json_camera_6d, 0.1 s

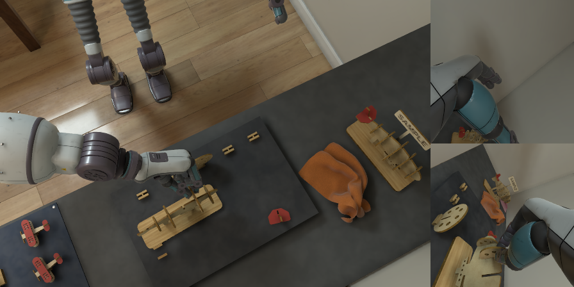R -60 113 1030, 39 67 63, 90 -44 -9, 0, tips 21 48 153, 25 67 155, 9 55 79. L 165 -265 735, 61 79 0, -78 60 -18, 119, tips 21 14 152, 30 -130 154, 6 -130 154. Camera 1984, 0 -29 -96
{"right": {"position": [-0.060, 0.113, 1.030], "rotation": [-0.218, -0.602, 0.768, 0.896, -0.436, -0.087], "gripper": 0.000, "thumb": [0.021, 0.048, 0.153], "index": [0.025, 0.067, 0.155], "middle": [0.009, 0.055, 0.079]}, "left": {"position": [0.165, -0.265, 0.735], "rotation": [0.145, -0.109, -0.983, -0.778, 0.602, -0.181], "gripper": 0.119, "thumb": [0.021, 0.014, 0.152], "index": [0.030, -0.130, 0.154], "middle": [0.006, -0.130, 0.154]}}

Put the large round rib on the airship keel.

{"right": {"position": [-0.060, 0.118, 1.046], "rotation": [-0.218, -0.602, 0.769, 0.895, -0.436, -0.088], "gripper": 0.000, "thumb": [0.022, 0.057, 0.149], "index": [0.026, 0.057, 0.152], "middle": [0.009, 0.055, 0.079]}, "left": {"position": [0.165, -0.265, 0.734], "rotation": [0.145, -0.109, -0.983, -0.778, 0.602, -0.181], "gripper": 0.119, "thumb": [0.021, 0.013, 0.152], "index": [0.030, -0.130, 0.154], "middle": [0.006, -0.130, 0.154]}}
